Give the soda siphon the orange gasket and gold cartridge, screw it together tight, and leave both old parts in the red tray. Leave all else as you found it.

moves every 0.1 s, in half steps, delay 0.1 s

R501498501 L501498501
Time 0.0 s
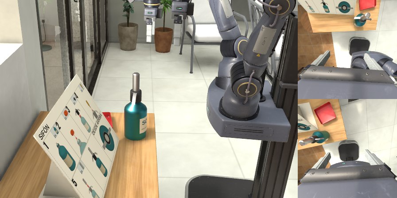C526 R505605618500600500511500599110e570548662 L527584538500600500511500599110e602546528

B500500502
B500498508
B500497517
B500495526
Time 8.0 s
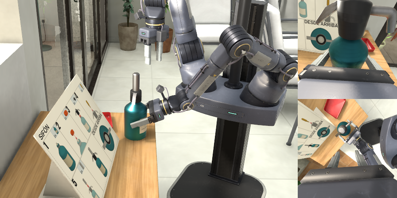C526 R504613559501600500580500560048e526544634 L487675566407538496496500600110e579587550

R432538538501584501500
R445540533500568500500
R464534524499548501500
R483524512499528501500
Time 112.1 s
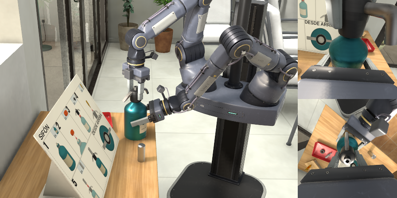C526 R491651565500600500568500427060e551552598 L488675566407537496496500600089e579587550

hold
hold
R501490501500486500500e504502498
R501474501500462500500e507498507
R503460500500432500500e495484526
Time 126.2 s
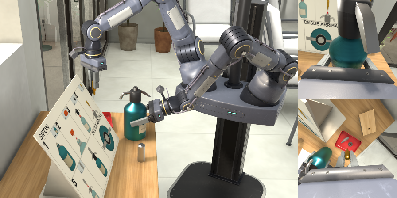C526 R454644578500600500424500565016e515552616 L487675565407537497497500600089e579587549

R605434467501468499500
R609436465501470499500
R609440468500472500500
R602448470500476500500
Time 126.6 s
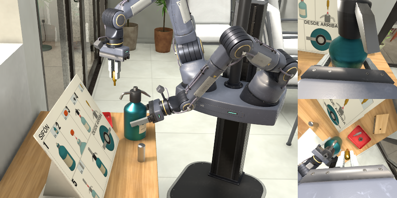C526 R476631571499600500412500547016e524545627 L487675565407537497497500600089e579587549

R592460471501482499500
R569478479500488497500
R545496487499492499500e513498501
R522506494500496500500
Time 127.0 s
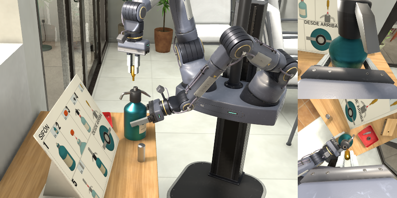C526 R491626566500600500407500537015e528544631 L487675565407537497496500600089e580587549

hold
hold
hold
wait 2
R503506500
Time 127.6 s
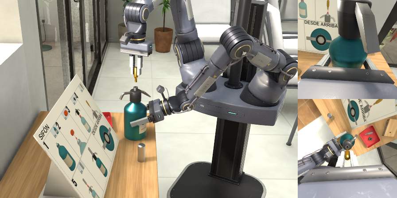C526 R492627566500600500407500537015e528544631 L487675565407537497496500600089e580587549

R500516500
R501520501
R503516503
R503514503
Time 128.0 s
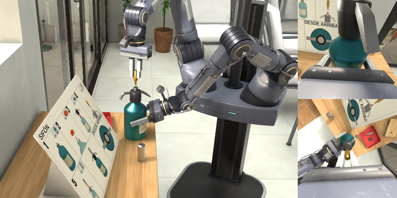C526 R492630566500600500407500537015e528544629 L487675565407537497496500600089e580587549

R503512503
R503508500
R501504499
R501504496
